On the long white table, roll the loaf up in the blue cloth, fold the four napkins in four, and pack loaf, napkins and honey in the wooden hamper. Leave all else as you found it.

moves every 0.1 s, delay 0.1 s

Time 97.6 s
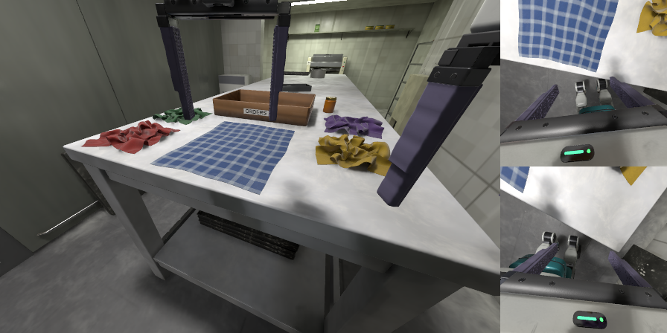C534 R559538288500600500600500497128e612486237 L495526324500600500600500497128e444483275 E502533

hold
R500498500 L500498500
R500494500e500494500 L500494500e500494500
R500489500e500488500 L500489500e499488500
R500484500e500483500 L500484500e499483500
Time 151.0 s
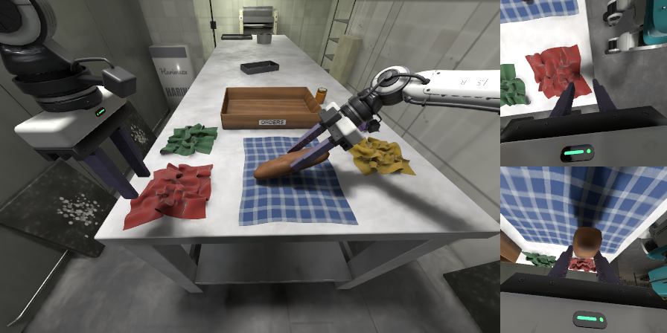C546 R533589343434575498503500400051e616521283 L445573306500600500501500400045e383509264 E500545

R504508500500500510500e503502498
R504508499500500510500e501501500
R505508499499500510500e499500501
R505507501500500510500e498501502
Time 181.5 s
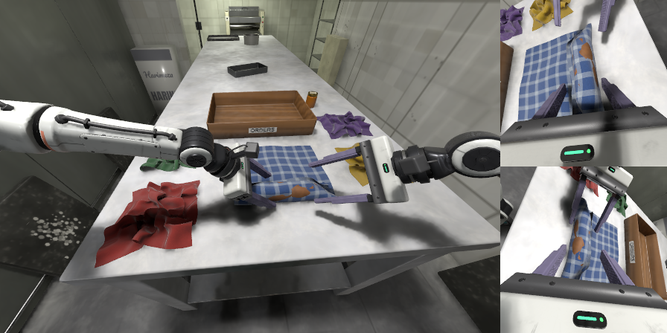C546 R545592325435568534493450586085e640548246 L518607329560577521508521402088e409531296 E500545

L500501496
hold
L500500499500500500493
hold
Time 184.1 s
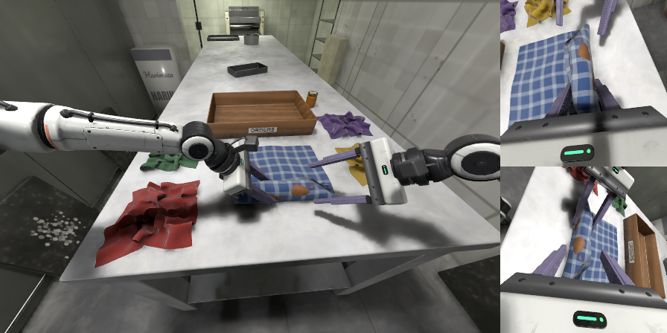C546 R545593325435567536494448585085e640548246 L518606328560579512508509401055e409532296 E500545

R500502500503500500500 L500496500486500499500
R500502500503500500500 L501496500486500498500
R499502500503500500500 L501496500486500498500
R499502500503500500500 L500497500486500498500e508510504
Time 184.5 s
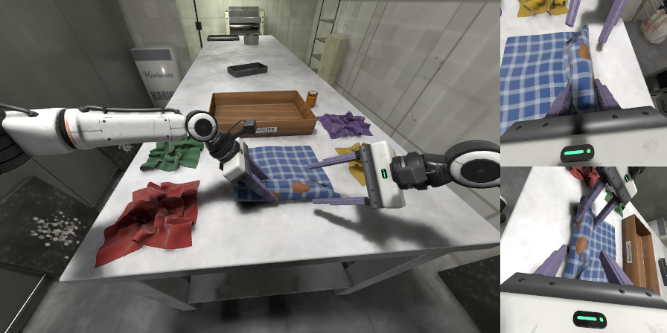C546 R545593325435566539494445583082e640547244 L518605328562578495508487401055e411538297 E500545

R499502500503500500500 L500498500486500499500
R500501501503500500500 L500499500486499499500
R500501501502500501497 L500499500486499499500
R499502500502500501500 L500499500486500498500
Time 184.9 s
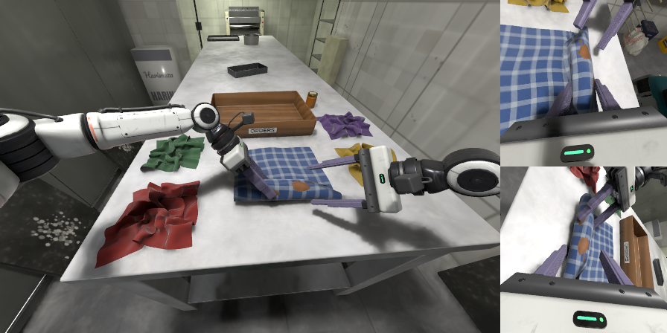C546 R545594326435564542494441580082e640547243 L518605328563574478508466406055e415543299 E500545

R499502500503500500500 L500499500486500498500
R499502500503500500500 L500498500486500499500
R499501500503500500500 L500498500486500499500
R500501501503500500500 L501498500486500499500
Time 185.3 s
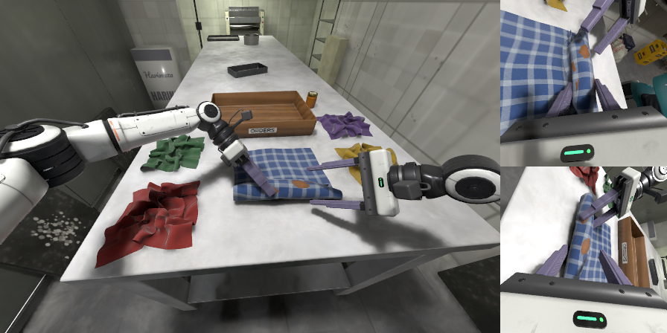C546 R544595326435562544494438578079e641547242 L518604328565567463507446416055e421548301 E500545

R499501501502500500500 L501498500486500498500
R499502500502500500497 L500498500487500499500
R499501500502500500497 L500499500492500499500
hold
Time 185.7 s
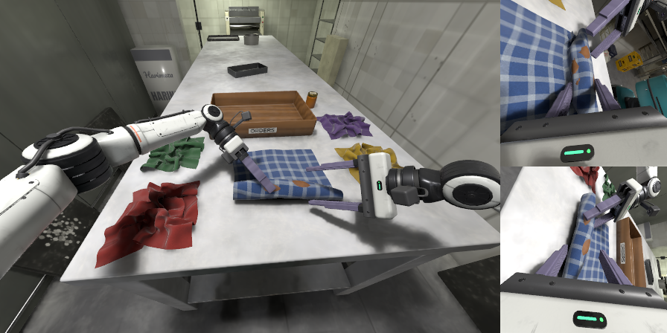C546 R544596326435560547494435576079e641547242 L518603328566557450506430429055e429553302 E500545

hold
R500500500500500500497
hold
hold
R493509505493499500500
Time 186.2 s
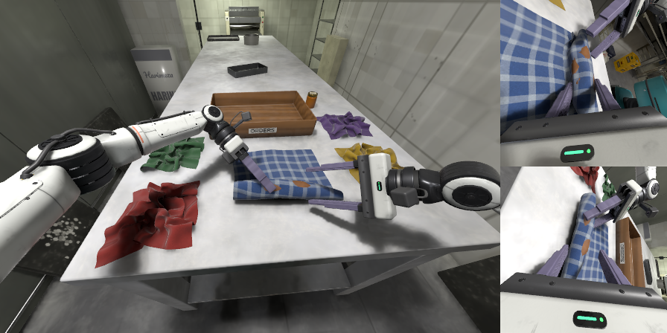C546 R544596326435560547494435575076e641547242 L518604328566556450506430429055e430554302 E500545

R487518510487499500500
R487517510491500500497
R490512506 L499500500
R494507504
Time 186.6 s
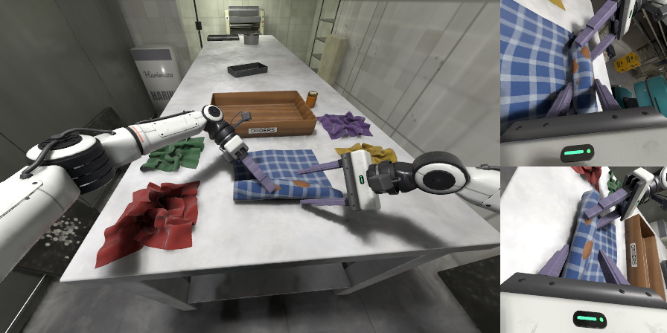C546 R539602329435565538493444583073e638552251 L518604328566556450505430429055e430554302 E500545

R496505503500500500493
R497504500 L500500500499500500500
R499502498500500500493
R501502497
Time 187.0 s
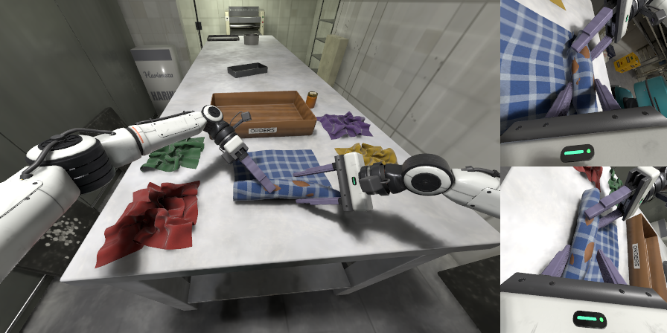C546 R537604330435565538493445583059e637555253 L518604328566556450506429429055e430554302 E500545

R501501498501500500493
R500501499 L500499500
R499501499499500500497
hold
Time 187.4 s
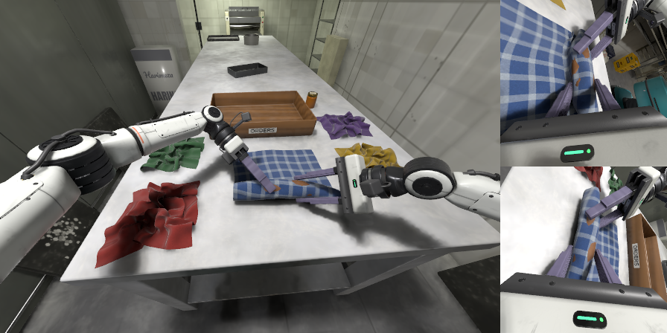C546 R538605330435565539494444582054e637554252 L518604328566556450506429430055e430554302 E500545

R500500499500499499493
R500500499500499499500
hold
R499502498
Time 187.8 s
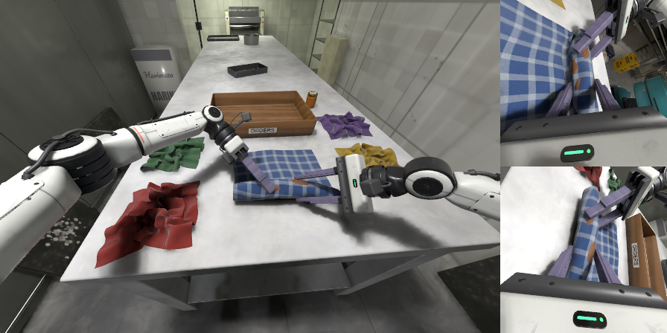C546 R538604330435565540494444582053e637554252 L518604328566556449506429430055e431554302 E500545

R499502498499499499493
hold
hold
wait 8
R499502497499497499500 L501497500502500499512
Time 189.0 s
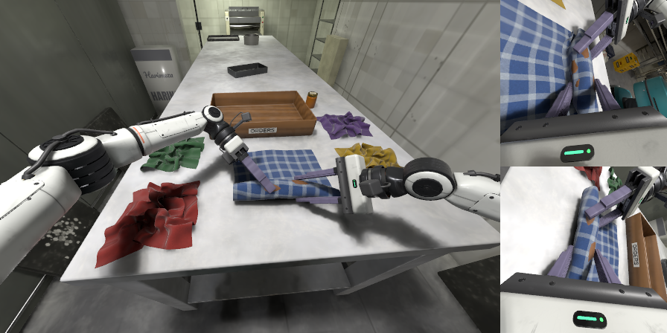C546 R538605330435565540495444582052e637554252 L518604328566556449506429430055e431554302 E500545

R499502497498497499500 L501496499502500499522
R498502497 L501495499
L500493500501501499526
L495488505
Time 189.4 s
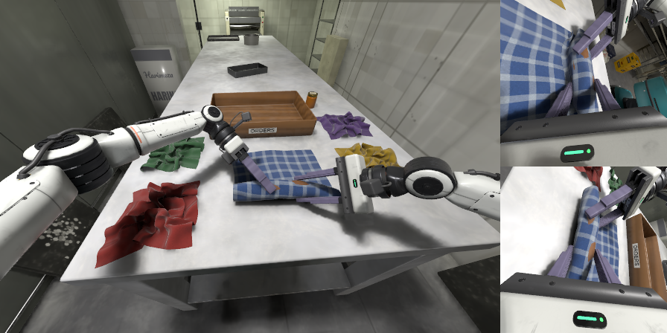C546 R538605330435565539494444583052e637554252 L518603328566557450507430429055e429554302 E500545

R500503499498499499493 L488489509501500499511
R501503500492499499500 L486489510507500500500
R500503500486499498500 L488490507513500501500
R500502499484500498500 L494491504516500501500
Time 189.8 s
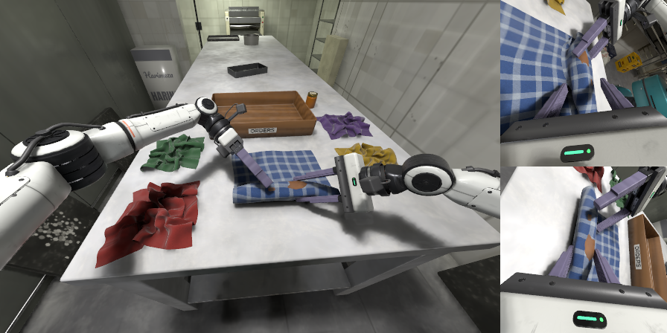C546 R537605329435567535492448585050e636555254 L515598331566558453506433426083e427551302 E500545

R501501500484500498500 L498493502517500501505
R501500500484500499500 L500496500517500501500
R500499500484500499500e489499522 L500498498516500501500
R500499501484500499500 L500499497516500502500
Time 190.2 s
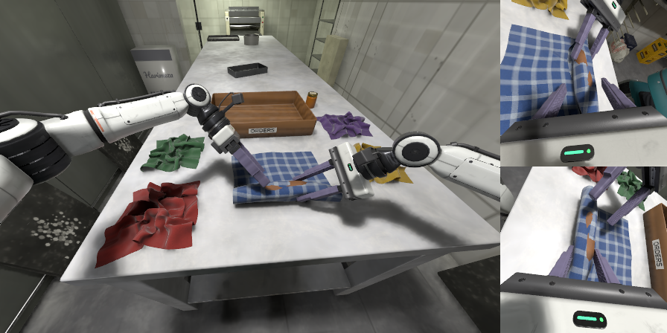C546 R538605329436575518491470595050e632556263 L513595332565570469507454411088e416545299 E500545

R500499501484500499500 L501499497517500502500
R499498501485500499500 L501499496517500501500
R499498501485500499500 L500500496516501501500e485487492
R500498501485500499500 L500499497516501501500
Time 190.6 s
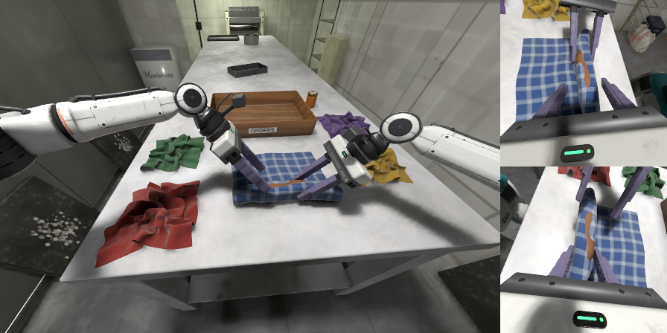C546 R537604329438578499490494599049e627556272 L513595330563577489508479403088e409540296 E500545

R500499501485500498500 L501500496516500501500
R500498501485500498500 L501500496516500501500
R500498500485500499500 L501500496516500501500
R500499500485500499500 L500500496516500501500
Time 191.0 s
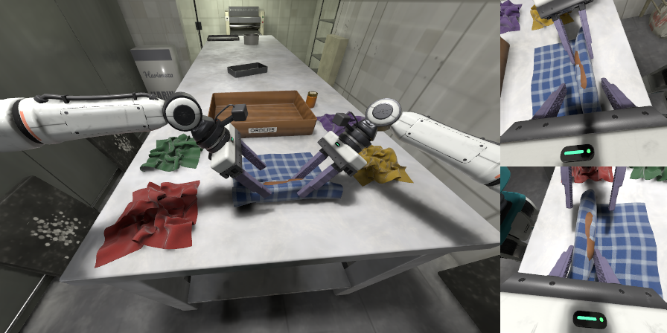C546 R537604330440577480490518598049e620556281 L514594329561579508508504400088e404534293 E500545

R500499501485500499500e481498518 L501501496516500501497e496486495
R500498501484500499500 L501501496517500501500
R500498500484500499500 L501502496517500502500
R499499500485500499500 L500503497516500502496
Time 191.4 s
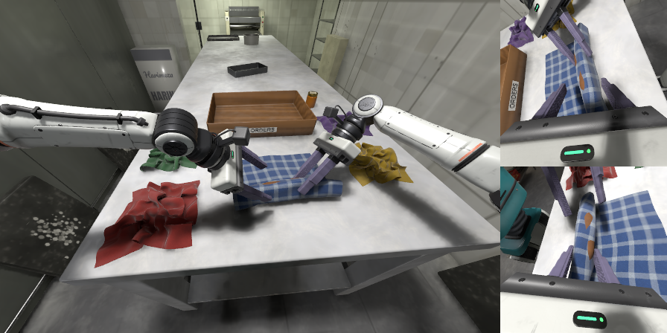C546 R537603330441571462491541591049e611556289 L514595327560575528508529405085e402529291 E500545

R500499501485501499500 L500505498516500501494
R500499501485500499500 L500505500517500501500
R500499500486500499500 L501504500516500501500
R499499500491500499500 L501501500510500500500
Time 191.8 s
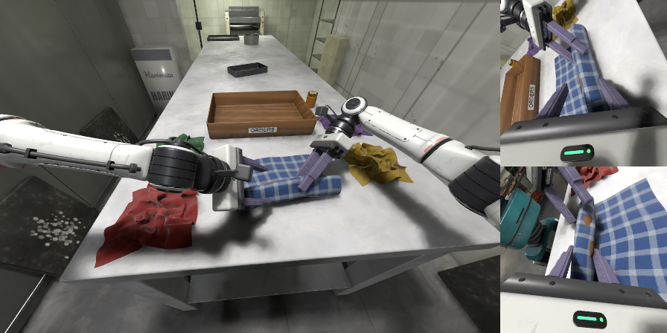C546 R537603330442561446492562578049e600557295 L514596326558567546507552415079e402534292 E500545

hold
R500499499
hold
hold
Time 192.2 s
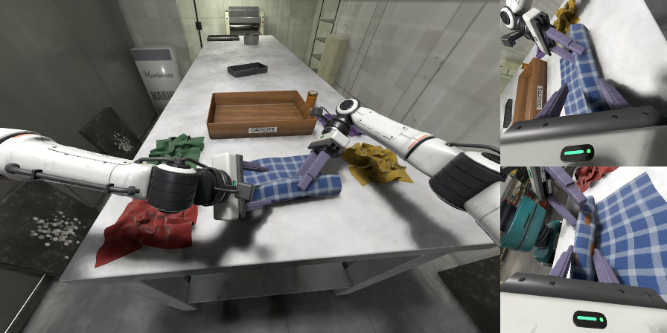C546 R537603330443558442494567574049e596558297 L514597326558563551507559420079e402537292 E500545

L502504497495500500500
L505508495490500500500
L507510500491500500500
L507510506494500500500
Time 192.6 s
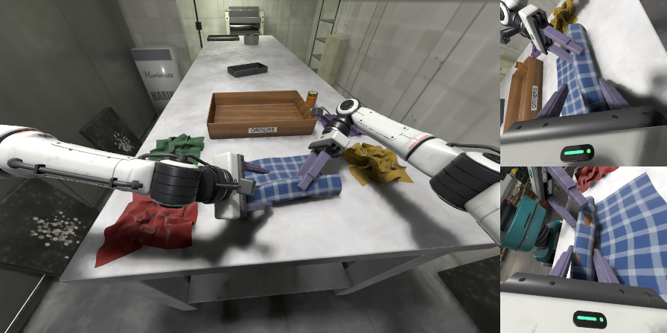C546 R537603330443558442493567573049e596558297 L515598325558567547507553416079e403536293 E500545

R500500500500500501500 L507511507
L507510506
L506508504
L504505503500500500493e506500503
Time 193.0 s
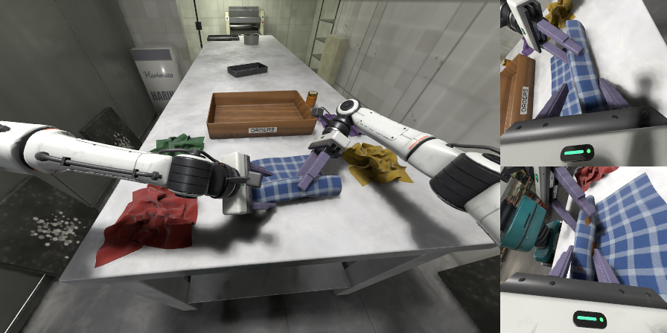C546 R537603330442557442493567574049e596558297 L518603327558569543507548413079e407537295 E500545

L503503501
L501501499
L500502497
L500501497501500500493
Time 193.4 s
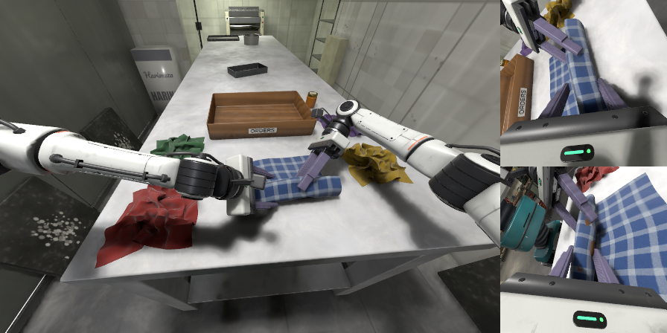C546 R537603330442557442493567574049e596558297 L520605328558569543506548413072e408538296 E500545

hold
L500500499500500500494
L500500500
L500500500500500500493
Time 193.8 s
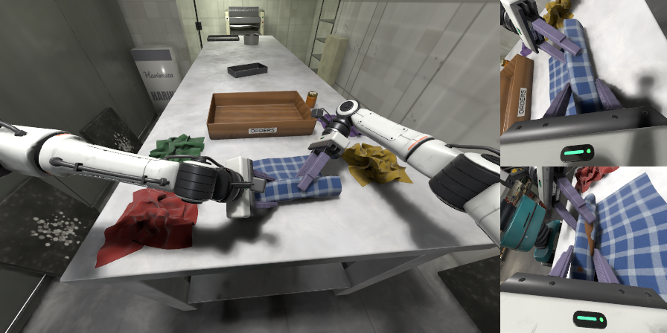C546 R537603330442557442493567574049e596558297 L520606327558569543507549413061e408539296 E500545

hold
L501501499500501500500
hold
L500501498500501500493
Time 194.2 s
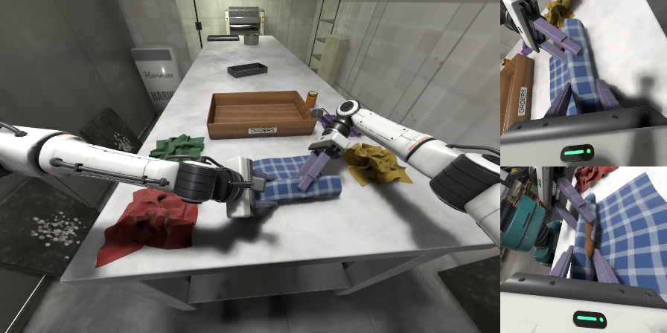C546 R537604330442558442493567574049e596558297 L520605328558569544508549413059e408539296 E500545

R499498500499499501500 L500500498
hold
hold
L501501498
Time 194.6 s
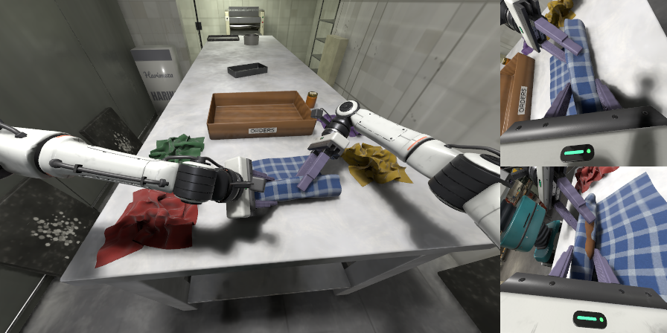C546 R537604330442557442493568573049e596558297 L520605328558569544509549413058e408540296 E500545

hold
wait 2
R501497500501500500517 L501501497500503501500
R501495500501501499527 L501501495500504501500
R501493499
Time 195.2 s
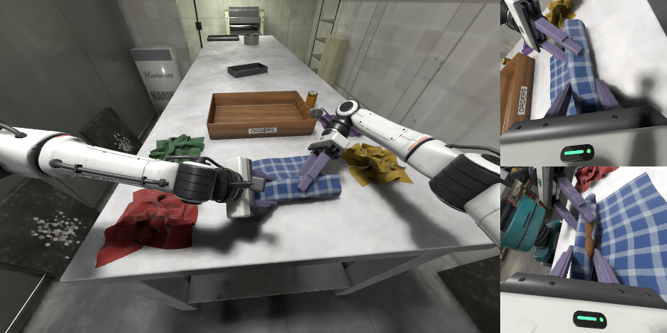C546 R537603330443558442493567574049e597558297 L520605328558568544508549413058e408540295 E500545

R501493500500500500531 L501503496499503502500
R506491505 L501501499
R511490509501499500504 L500499500499500500500
R512489509507499501500 L499499501493500499500
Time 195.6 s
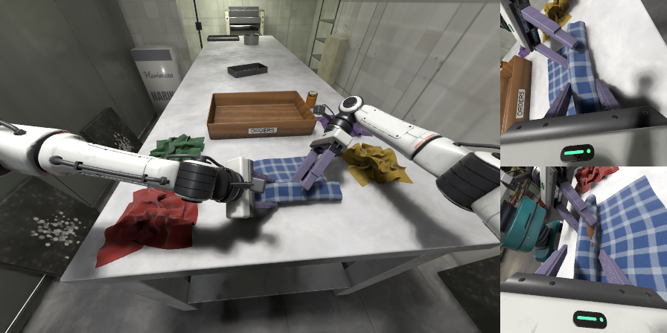C546 R538600331443559443494567574080e597557297 L520606326558570542505548412058e408539296 E500545

R510490506513500501503 L499499501487500499500
R507492504515500501500 L500498502485500499500
R503494502516500501500e528492483 L501498501484500499500
R500497499516500501500 L500498502484500498500
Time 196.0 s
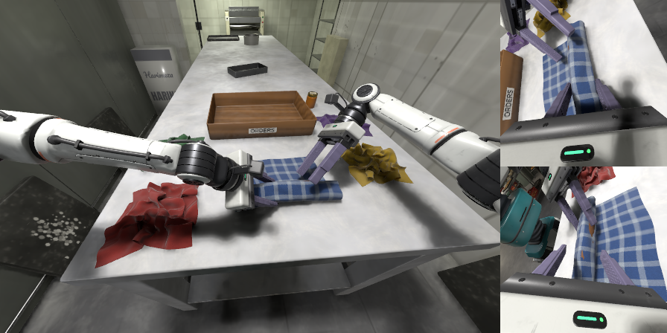C546 R543596334442566453493554584086e604554294 L520606327559575530505533406058e409533296 E500545

R500498496516500502500 L500498501484499498500
R500499496516500502500 L500498501484499499500
R501500496516500501503 L500499501484500499500e503512503
R500500496516500501500 L500499501484500499500
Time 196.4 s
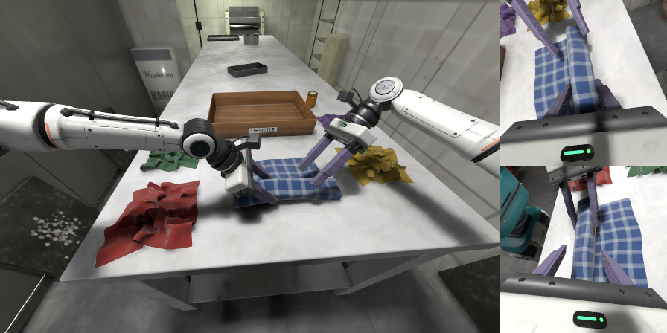C546 R543595333441575471492531595086e616552285 L520605328561579511506509401058e410533296 E500545

R500500496516500502500 L500499501484500498500
R501501496516500502500 L500499501484500498500
R501500496516500502500 L500499501484500499500
R500500495516500501500 L500499501484500499500
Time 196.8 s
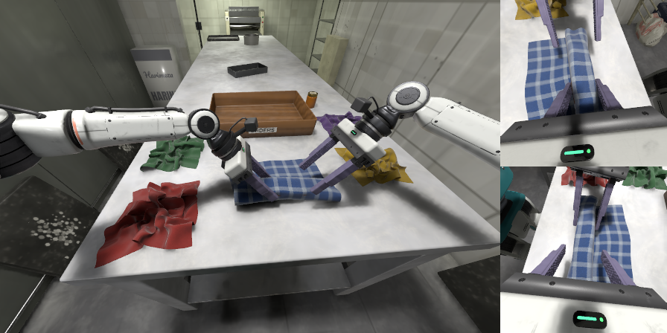C546 R543595331439579490492506600089e625552275 L520604328563577491506484401059e413540298 E500545

R500500496516500501496 L500499501484500499500e514510505
R500501496516500502500 L500499501484500499500
R501501496516500502493 L500499501484499499500
R500503496516500501500 L500499501484499499500
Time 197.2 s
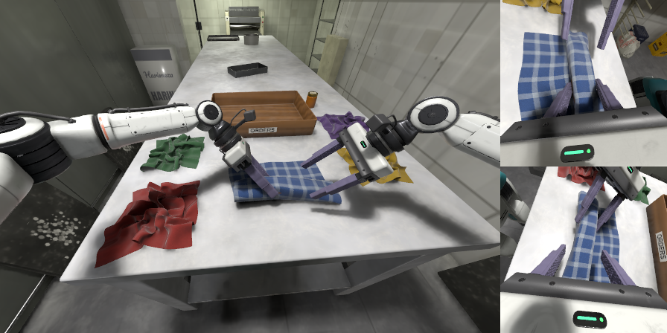C546 R543595329437577510492481598087e632552264 L520604329564571472505460409060e419546300 E500545

R500505497516500501496 L500499501484500499500
R500506498516499501500 L500499502484500498500
R501505498514499501500 L500499502486500498500
R500502499509500501500 L500499501491500499500
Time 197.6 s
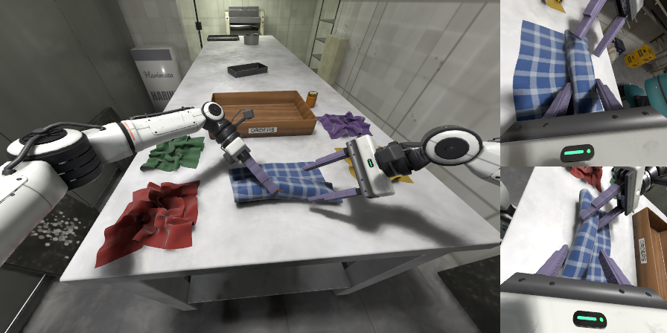C546 R543597328436571529492457590078e637551253 L520603329566561455504438422060e428552302 E500545

hold
hold
L500500500
hold
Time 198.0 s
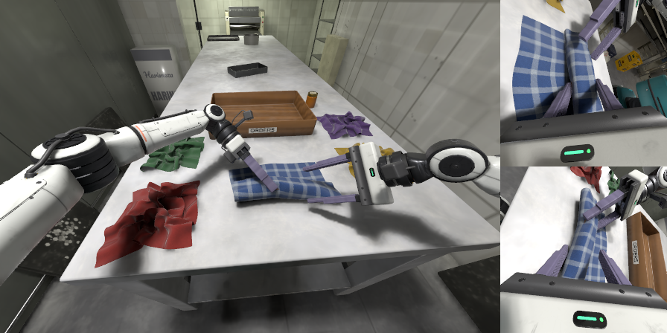C546 R543598328435568535493450586078e638550250 L520603329566557451504432427060e432554303 E500545

R499501500499500500504
R494507503497500500500
R490513507496500500500
R489514508e494505516
